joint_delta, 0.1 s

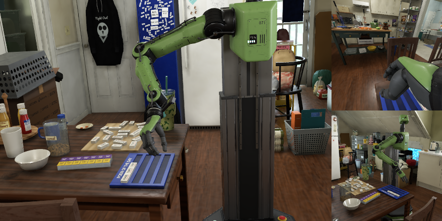R joints -39 68 109 -27 116, 401 -417 140, 37 34 -87, 74 -67 5, 32, tips 15 23 124, 24 70 125, 6 70 125, -10 40 66. Torso joints 777. Base. Camera 1628 -319 653, -96 -5 -28, -3 100 -7

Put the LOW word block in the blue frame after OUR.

R470506410619440501t500500500i500501500m500501500r500501500 B500500500
